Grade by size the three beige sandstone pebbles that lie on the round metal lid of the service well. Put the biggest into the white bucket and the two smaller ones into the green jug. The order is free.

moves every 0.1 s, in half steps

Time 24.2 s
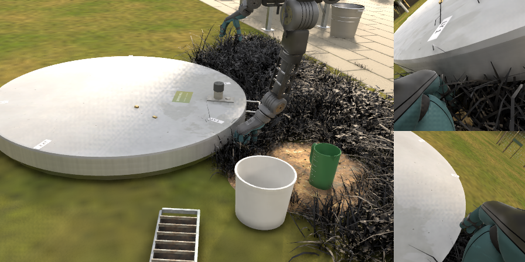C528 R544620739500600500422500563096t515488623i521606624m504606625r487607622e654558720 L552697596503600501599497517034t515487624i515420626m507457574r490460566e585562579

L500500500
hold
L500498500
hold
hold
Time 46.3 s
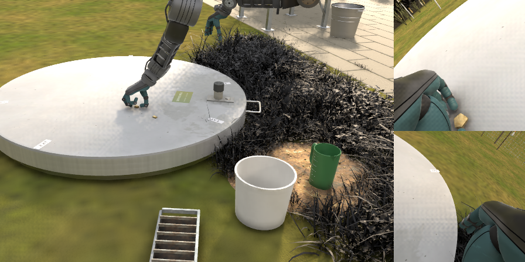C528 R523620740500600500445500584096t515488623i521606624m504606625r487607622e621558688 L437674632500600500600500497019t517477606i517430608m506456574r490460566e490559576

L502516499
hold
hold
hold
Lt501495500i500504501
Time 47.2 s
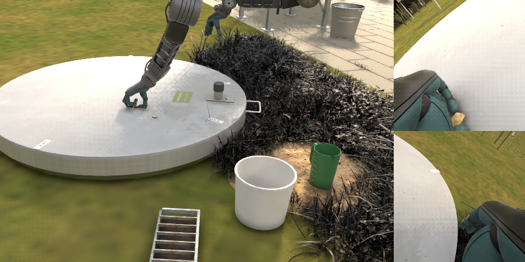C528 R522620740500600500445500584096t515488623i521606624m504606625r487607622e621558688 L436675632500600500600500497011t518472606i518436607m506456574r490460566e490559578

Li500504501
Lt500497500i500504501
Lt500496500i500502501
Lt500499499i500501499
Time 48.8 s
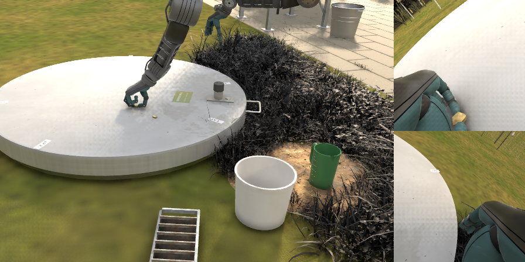C528 R523620740500600500445500584096t515488623i521606624m504606625r487607622e621558688 L437674632500600500600500497006t518468606i518439608m506456564r490458556e490559577

L500460500
L501438497500504500500i501505497m500499499r500499500
L503420492500508500500
L512412479500512500500
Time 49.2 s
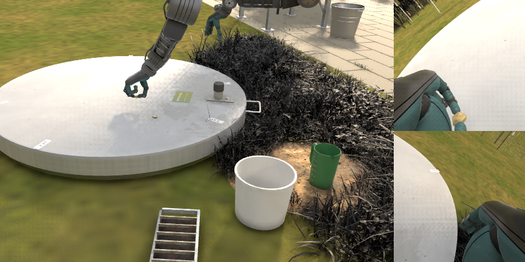C528 R523620740500600500445500584096t515488623i521606624m504606625r487607622e621558688 L438660631500600500600500494006t518468606i519439608m506455563r490457556e489555566

L526412461499514498500e482448402
L541424441499516498500e485438399
L553446424499518498500e494434403
L560472416502518499500e504438416
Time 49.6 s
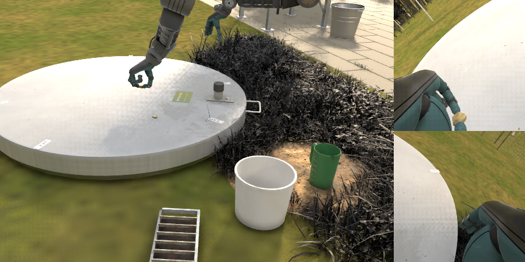C528 R522620740500600499445500584096t515488623i521606624m504606625r487607622e621558688 L446646619500600499598500482006t518468606i519439608m506455562r490457556e487544546

L562490415502516499500e510444429
L554498423500514500500
L545500437500512500500
L536500450500508500500
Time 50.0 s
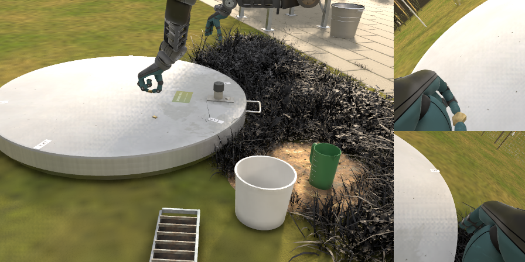C528 R523620740500600500445500584096t515488623i521606624m504606625r487607622e621558688 L457646605500600500596500473006t518468606i519439608m506455562r490457556e490534534

L528500460500504500500
L518500474500502500500
hold
hold
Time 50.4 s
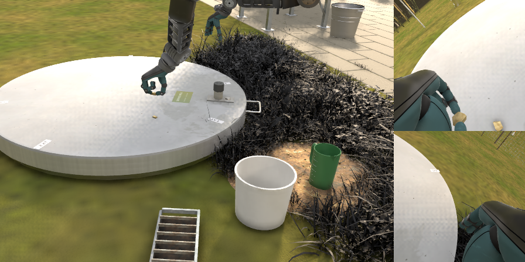C528 R523620740500600500445500584096t515488623i521606624m504606625r487607622e621558688 L460646600500600500596500472006t518468606i519439608m506455562r490457556e492531531

hold
L500502500
hold
B500498504
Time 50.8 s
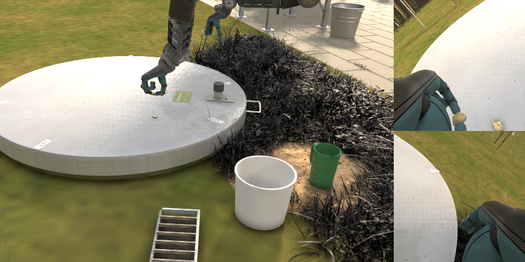C528 R523620740500600500445500584096t515488623i521606624m504606625r487607622e621558688 L460646600500600500596500472006t518468606i519439608m506455562r490457556e492531531

B499494512
B497490523
B496486532
B495482541
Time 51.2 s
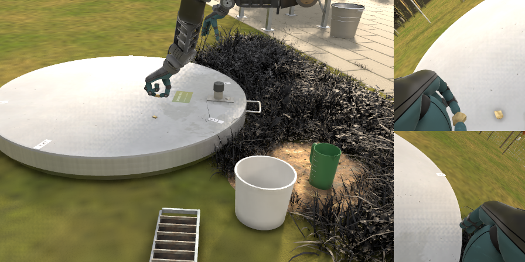C528 R518620738500600500440500580096t515488623i521606624m504606625r487607622e620558692 L465646594500600500598500478006t518468606i519439608m506455562r490457556e501531528

B493478549
B490474557
B488470564
B486468570
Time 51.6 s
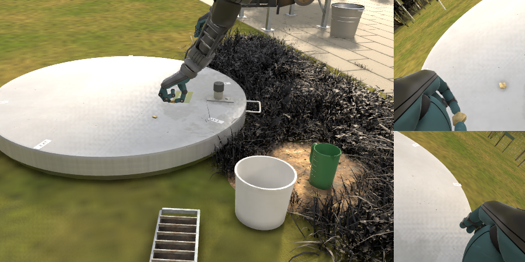C528 R510620731500600500427500569096t515488623i521606624m504606625r487607622e619558702 L482646580500600500600500495006t518468606i519439608m506455562r490457556e526531521

B483466576
B479464580
B476463584
B473463586
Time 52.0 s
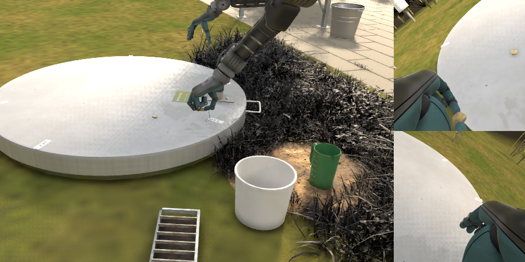C528 R504620717500600500414500551096t515488623i521606624m504606625r487607622e616558713 L510646563500600500598500517006t518468606i519439608m506455562r490457556e565531516

B470464588
B467466588
B466468588
B466471586
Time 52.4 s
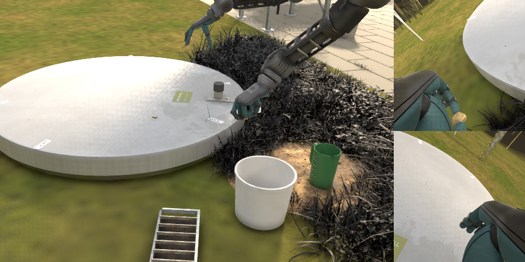C528 R504621696500600500404501528096t515488623i521606624m504606625r487607622e612558721 L548646549500600500591500541006t518468606i519439608m506455562r490457556e612531518

B465475583
B465478579
B467481575
B469485569
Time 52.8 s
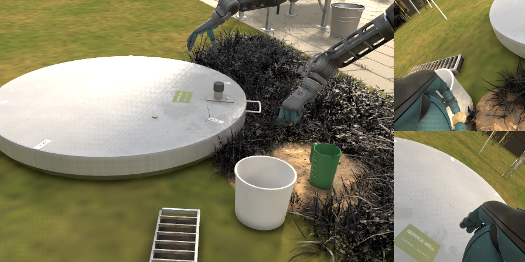C528 R509621675501600500400501506096t515488623i521606624m504606625r487607622e609558723 L584646541500600500580500560006t518468606i519439608m506455562r490457556e654531525

B472489562
B475491555
B479493547
B483495539
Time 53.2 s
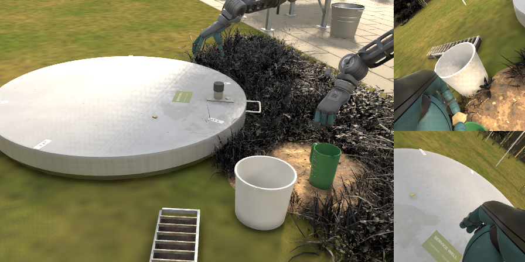C528 R514620660500600500400500492096t515488623i521606624m504606625r487607622e606558722 L607646538500600500571500570006t518468606i519439608m506455562r490457556e683531533

B487497529
B491498520
B495499511
hold
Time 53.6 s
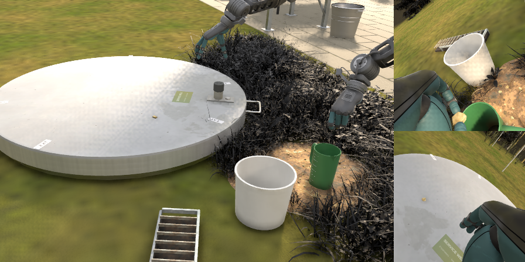C528 R518621653500600500401500486096t515488623i521606624m504606625r487607622e605558721 L618646537500600500566500575006t518468606i519439608m506455562r490457556e694531538

hold
hold
hold
hold
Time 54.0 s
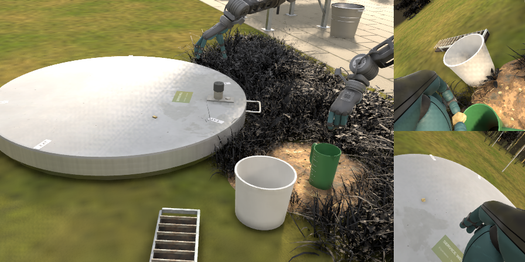C528 R517620653500600500401500486096t515488623i521606624m504606625r487607622e605558721 L617646537500600500566500575006t518468606i519439608m506455562r490457556e694532538

L502502499
L496512497
L490526494
L487540491
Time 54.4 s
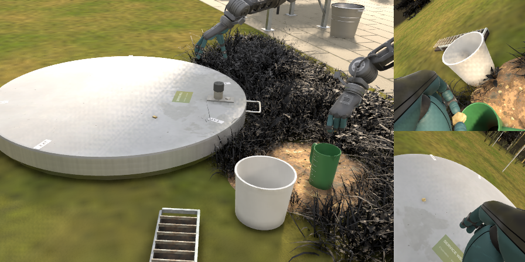C528 R517620653500600500401500486096t515488623i521606624m504606625r487607622e605558721 L616649536500600500566500575006t518468606i519439608m506455562r490457556e693533539

L486548489
L488552488
L489552490
L493548494
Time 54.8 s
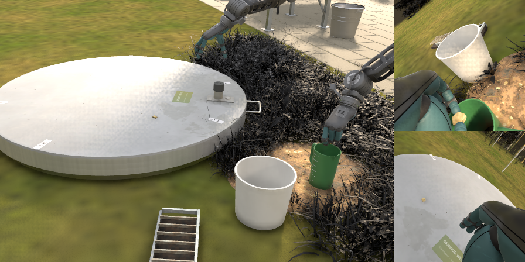C528 R517620653500600500401500486096t515488623i521606624m504606625r487607622e605558721 L614660534500600500566500575006t518468606i519439608m506455562r490457556e688540543

L496540495t501498499i501506496e478524515
L499528498e482516509
L499518498
L502510499
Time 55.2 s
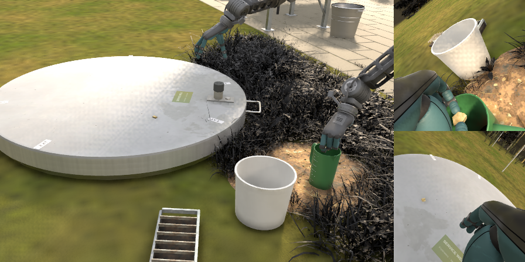C528 R517620653500600500401500486096t515488623i521606624m504606625r487607622e605558721 L613665534500600500566500575006t519469607i519439607m506455562r490457556e684544545

hold
hold
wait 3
L498498501
hold
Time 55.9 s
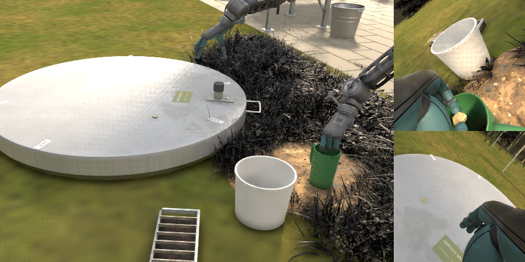C528 R517620653500600500401500486096t515488623i521606624m504606625r487607622e605558721 L613665534500600500566500575007t519469607i519439607m506455562r490457556e684545546

hold
hold
Lt499498499i500503499
Lt500500499i500501500
Lt500502500i500498500
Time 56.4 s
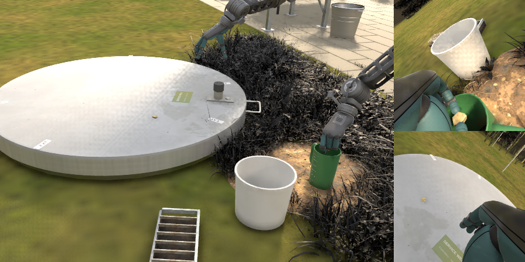C528 R517620653500600500401500486096t515488623i521606624m504606625r487607622e605558721 L613665534500600500566500575007t519469607i518439608m506455562r490457556e684545546

Lt500505501i500496499
Lt499507501i499493499m500501503r500501502
Lt499505500i499494500m500501507r500502506
Lt499502499m500501508r500503507
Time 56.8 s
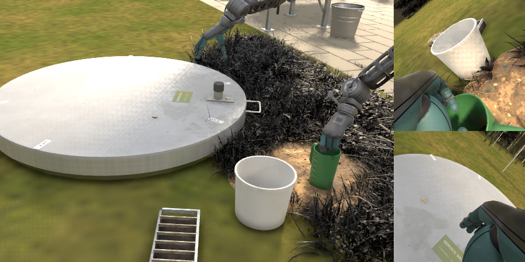C528 R517620653500600500401500486096t515488623i521606624m504606625r487607622e605558721 L613665534500600500566500575017t518476607i518432607m506456567r490458560e684545546

Lt499499499m500500506r500502506
L500494500m500500505r500501504
L500482500
L500462500
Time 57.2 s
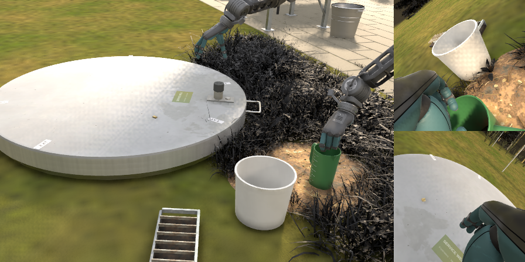C528 R517620654500600500401500486096t515488623i521606624m504606625r487607622e605558721 L613664534500600500566500575016t517475606i518431607m506457573r490460565e685544545

L498442501500498500500m500500501r500500501
L488430499500490500500
L474428501500476500500e512480483
L457440507500466500500e497502499
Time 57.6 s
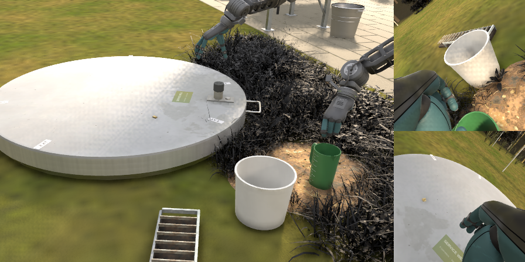C528 R517620653500600500401500486096t515488623i521606624m504606625r487607622e605558721 L611651534500600500560500580016t517475606i518431607m506457574r490460566e689538541

L443458511500464500500
L437476512500466500500
L440488509500468500500
L446496508500474500500
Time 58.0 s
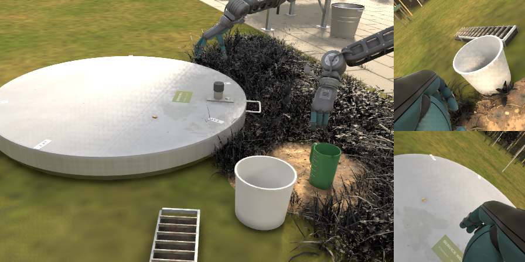C528 R517620654500600500401500486096t515488623i521606624m504606625r487607622e605558721 L598645536500600500537500593016t517475606i518431607m506457574r490460566e684545546

L454498506500480500500
L467498505498488501500
L483498501
hold
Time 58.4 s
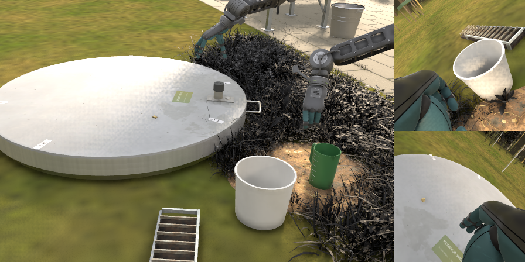C528 R517620654500600500401500486096t515488623i521606624m504606625r487607622e605558721 L592644537500600500530500595016t517475606i518431607m506457574r490460566e679550550

hold
hold
hold
B502500497
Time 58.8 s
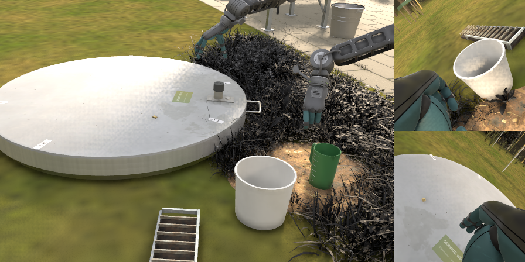C528 R517620653500600500401500486096t515488623i521606624m504606625r487607622e605558721 L592644537500600500530500595016t517475606i518431607m506457574r490460566e679550550

B506501489
B511502478
B517503465
B524505454
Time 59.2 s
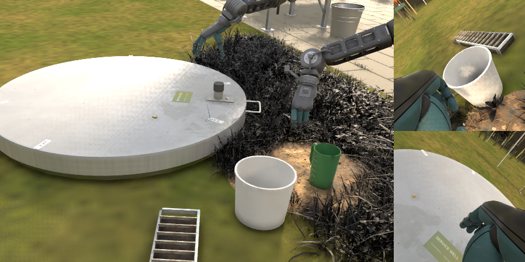C528 R514621661500600500400500493096t515488623i521606624m504606625r487607622e606558722 L581644539500600500537500593016t517475606i518431607m506457574r490460566e670550547

B529507443
B534509434
B537512427
B540515422
